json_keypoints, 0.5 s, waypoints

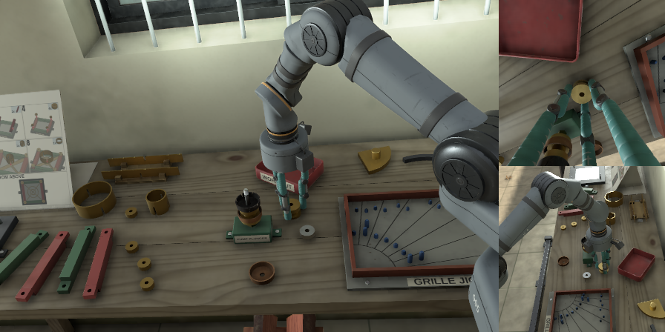R 418 -460 845, 0 -1 -100, -97 -24 0, 40. Camera 349 396 1626, 14 -79 -60, -99 -7 -13
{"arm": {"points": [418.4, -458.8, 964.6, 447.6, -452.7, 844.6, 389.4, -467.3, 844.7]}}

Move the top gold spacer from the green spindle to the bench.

{"arm": {"points": [419.1, -459.2, 962.6, 460.2, -449.4, 842.4, 376.6, -470.3, 842.9]}}
